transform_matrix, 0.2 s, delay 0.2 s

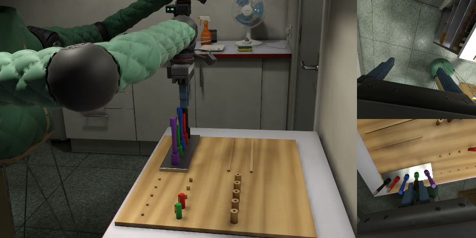R 645 19 202, 0 0 -100, 0 -100 0, 14. L 538 692 319, 0 0 -100, 0 -100 0, 110. Base. Camera 842 -1095 555, -18 92 -34, 98 18 -4
right matrix: 1.000 -0.001 0.000 0.645 -0.001 -1.000 -0.001 0.019 0.000 0.001 -1.000 0.202; gripper: 0.014
left matrix: 1.000 0.001 -0.002 0.538 0.001 -1.000 0.000 0.692 -0.002 0.000 -1.000 0.319; gripper: 0.110
base: 0.000 0.000 0.000

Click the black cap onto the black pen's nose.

right matrix: 1.000 -0.001 0.002 0.628 -0.001 -1.000 0.003 0.125 0.002 -0.003 -1.000 0.231; gripper: 0.000
left matrix: 1.000 0.001 -0.001 0.538 0.001 -1.000 0.000 0.692 -0.001 0.000 -1.000 0.319
